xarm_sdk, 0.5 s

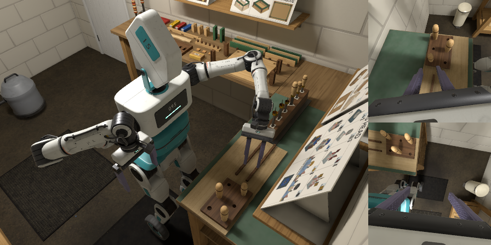R 290 -325 346, 0 0 -100, 1 -100 0, 128. L 518 75 166, 15 -47 -87, -95 -31 1, 45. Base. Camera 855 -605 1182, -52 48 -71, 75 65 -10
right.set_servo_cartesian([289.8, -324.7, 346.2, 179.9, 0.0, 0.5])
right.set_gripper_position(850)
left.set_servo_cartesian([517.9, 75.1, 166.1, 179.4, -29.7, -71.6])
left.set_gripper_position(296)
base.move(0.0, 0.0, 0.0)

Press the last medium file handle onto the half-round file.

right.set_servo_cartesian([289.8, -324.8, 346.0, 180.0, 0.0, 0.5])
left.set_servo_cartesian([524.6, 23.4, 125.5, 180.1, -30.0, -74.7])
base.move(-0.1, 0.0, 0.0)
